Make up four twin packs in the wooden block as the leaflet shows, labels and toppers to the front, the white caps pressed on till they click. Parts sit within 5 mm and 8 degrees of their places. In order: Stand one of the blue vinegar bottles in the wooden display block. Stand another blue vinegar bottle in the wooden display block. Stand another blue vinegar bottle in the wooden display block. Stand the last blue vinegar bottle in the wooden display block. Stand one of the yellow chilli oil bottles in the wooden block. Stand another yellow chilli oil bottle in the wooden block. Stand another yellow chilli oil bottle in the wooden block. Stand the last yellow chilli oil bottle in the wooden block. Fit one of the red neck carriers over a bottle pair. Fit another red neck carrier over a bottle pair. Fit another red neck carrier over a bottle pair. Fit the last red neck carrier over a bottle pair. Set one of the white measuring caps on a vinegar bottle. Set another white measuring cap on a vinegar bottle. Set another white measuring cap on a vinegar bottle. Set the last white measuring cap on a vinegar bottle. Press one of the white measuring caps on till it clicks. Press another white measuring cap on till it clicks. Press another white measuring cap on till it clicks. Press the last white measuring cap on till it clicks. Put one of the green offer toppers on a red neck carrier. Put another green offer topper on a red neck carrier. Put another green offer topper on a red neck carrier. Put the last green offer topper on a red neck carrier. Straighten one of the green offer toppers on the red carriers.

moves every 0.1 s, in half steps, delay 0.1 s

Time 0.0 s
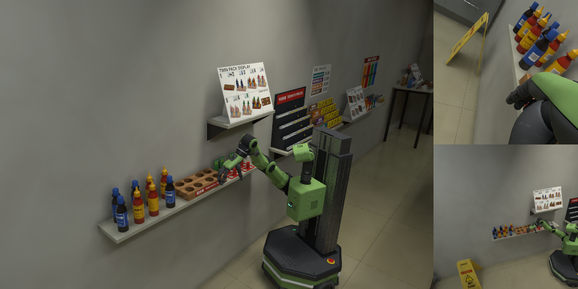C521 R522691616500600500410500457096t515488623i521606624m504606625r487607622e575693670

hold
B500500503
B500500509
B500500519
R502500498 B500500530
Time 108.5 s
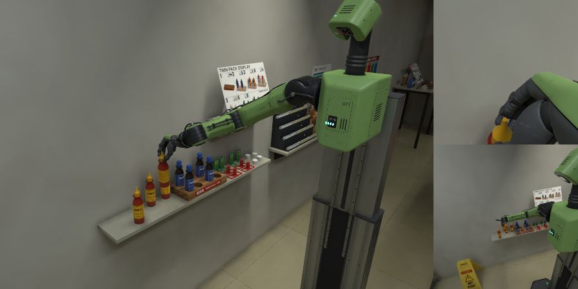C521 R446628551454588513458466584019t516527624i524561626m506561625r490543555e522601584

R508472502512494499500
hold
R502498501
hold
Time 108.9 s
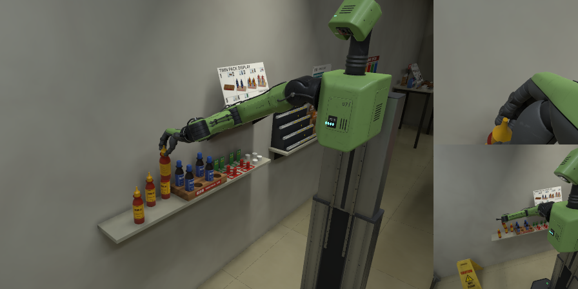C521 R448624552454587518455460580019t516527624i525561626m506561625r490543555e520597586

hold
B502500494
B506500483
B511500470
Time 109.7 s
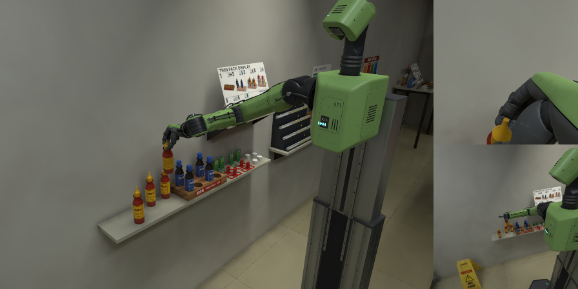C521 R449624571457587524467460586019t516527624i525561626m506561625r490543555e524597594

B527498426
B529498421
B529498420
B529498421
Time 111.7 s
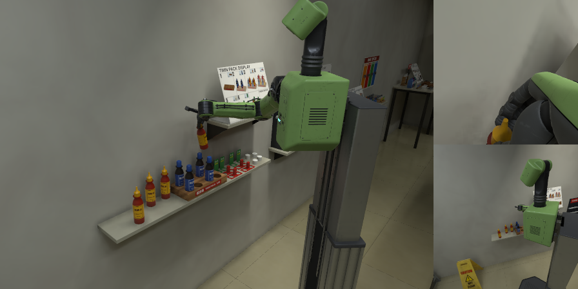C521 R479624645477587543525463590019t515527625i524561626m506561625r490543555e556598620

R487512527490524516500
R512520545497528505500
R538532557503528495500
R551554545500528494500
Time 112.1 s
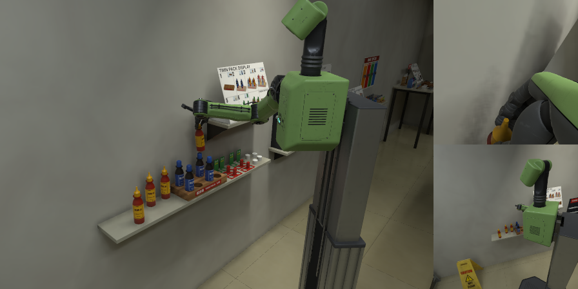C521 R479628652478588543543470585019t515527625i524561626m506561625r490543555e552602617

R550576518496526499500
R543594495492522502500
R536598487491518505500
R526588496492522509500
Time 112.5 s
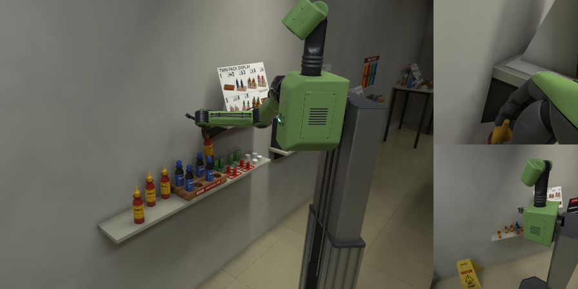C521 R489645656486590542557473577019t515527625i524560626m505561625r490543555e555606615

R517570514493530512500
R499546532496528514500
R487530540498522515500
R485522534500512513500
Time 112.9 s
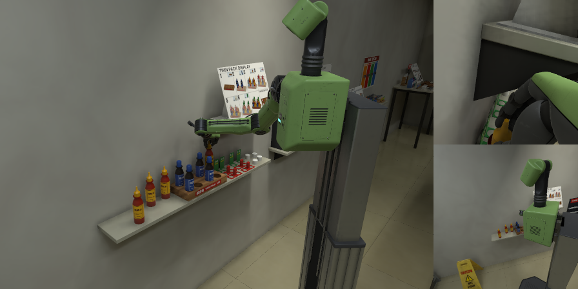C521 R491658660485590540572482567018t515527625i524559625m505561625r490543555e553612610

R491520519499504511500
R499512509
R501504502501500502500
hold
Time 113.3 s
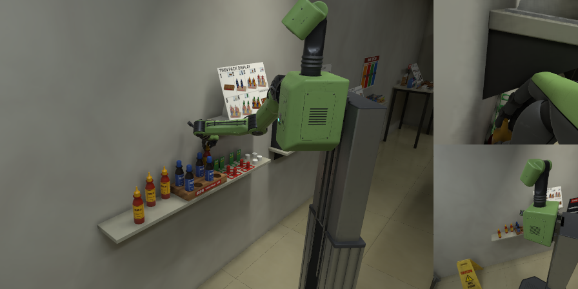C521 R490662664481590541576487564018t515527625i524559625m505561625r490543555e550613609

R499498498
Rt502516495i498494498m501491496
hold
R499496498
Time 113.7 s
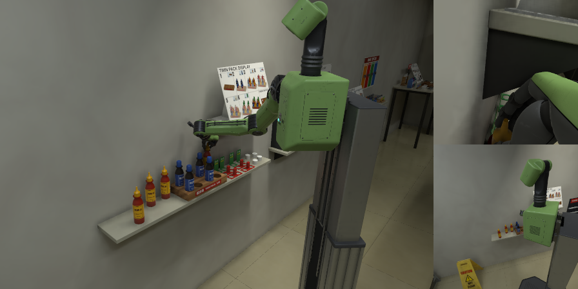C521 R490662664481590541576487564018t515527625i524559625m506561625r490543555e550613609

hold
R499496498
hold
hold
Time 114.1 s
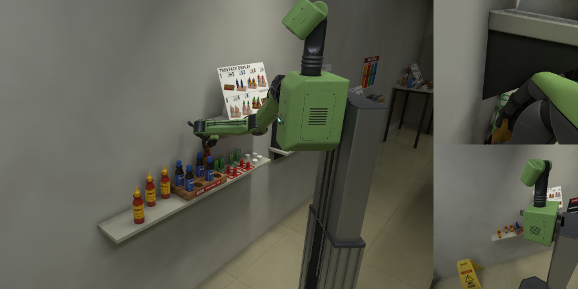C521 R490662664481589541576487564018t515527624i523559625m507561625r490543555e550613609

hold
R510494484502500499500
R524488470505500496500
R541484456510496497500
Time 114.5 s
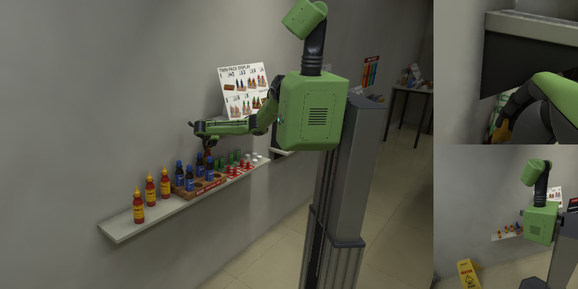C521 R491661662482589542576486564018t515527624i523559625m507561625r490543555e551613609

R558482449513494496500
R578488453517492495500
R591492462517490495500
R595492477519488492500
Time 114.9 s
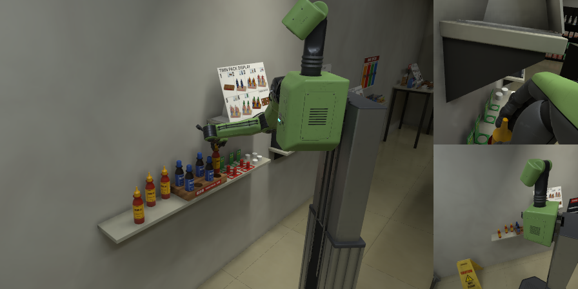C521 R504659653483585550572476565018t515527624i523559625m507561625r490543555e564611612

R591488489519490492500
R574488496517492493500
R553488496510492493500t502517495i499495498
R529492498
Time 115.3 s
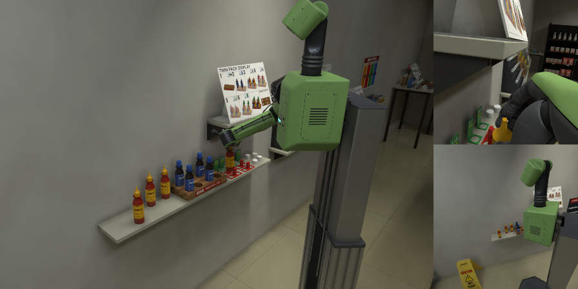C521 R522656651482579559566465567018t515527624i523559625m507561625r490543555e578600619

R510498497501500498500
hold
Rm499490495
R500498500 B501500501
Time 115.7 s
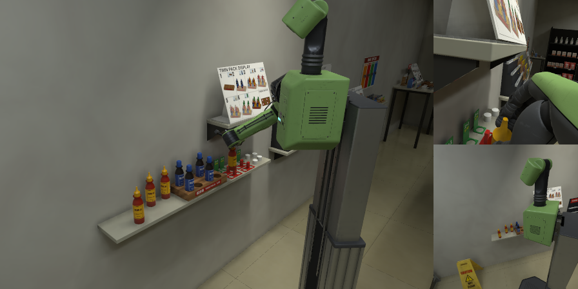C521 R524656651483579559564463567018t516527624i524560625m507561625r490543555e580597620

B505500507
B510500514
R497500497502500499500 B511500518
hold
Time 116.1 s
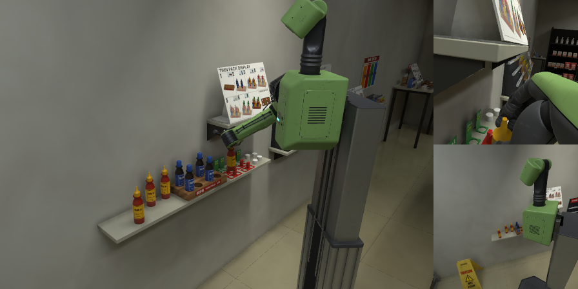C521 R520656650482578559564463568018t516527624i524559625m506561625r490543555e577597620

hold
R506496500t500516496
hold
hold
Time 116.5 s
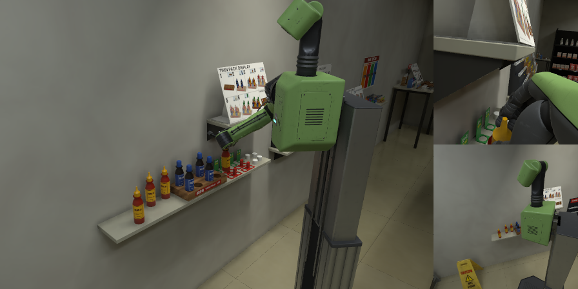C521 R515656648481578559562463569018t516527624i524560625m506561625r490543555e572598619

hold
hold
hold
hold
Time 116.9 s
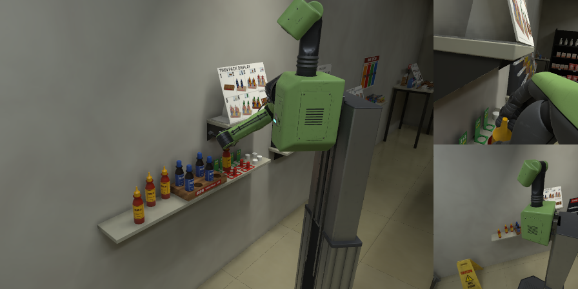C521 R516656649481578559562463569018t516527624i524559625m506561625r490543555e572598619

R479504499495500503500
R451512501489500505500
R424512510487502506500
R415504523487508506500
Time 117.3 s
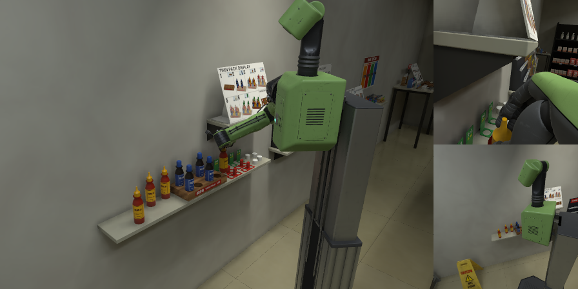C521 R510658649480581555563468570018t516527625i524559625m506561625r490543555e571601618

R425498529488518501500t500517495i499496499
R442494530487524499500
R453494540489516497500
R459498548491504498500
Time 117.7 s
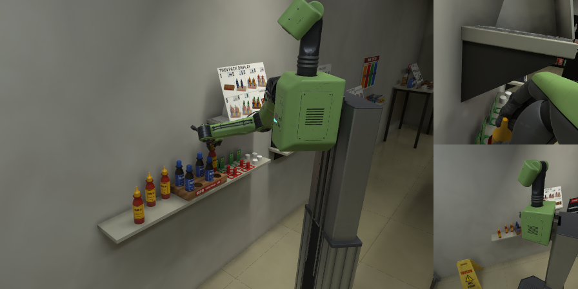C521 R495658655486586550572474564018t516527624i523560625m506561625r490543555e557610612

R472508543494498502500
R487516528497496505500
R497512511
R501502502501498504500
